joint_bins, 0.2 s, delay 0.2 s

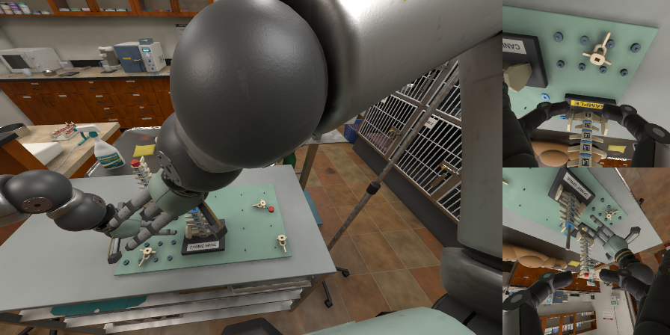R joints 137 14 -86 132 -65 5 89, 374 97 362, 47 39 -79, -65 76 -1, 33, tips 0 -26 129, 23 103 129, 0 25 131, -23 102 129. L joints 110 66 -115 132 -69 -14 61, 466 284 114, 31 -5 -95, 4 100 -4, 41, tips 0 30 128, 23 -102 129, 0 -29 131, -23 -103 129. Torso joints 782. Base. Camera 135 -12 636, 73 -14 -67, -18 -98 0

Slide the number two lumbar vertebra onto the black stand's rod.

128 129 128 129 128 128 128 68 128 128 128 128 128 128 128 128 128 128 128 128 118 125 125 123 133 122 133 83 128 128 128 128 128 128 128 128 128 128 128 128 128 128 128 128
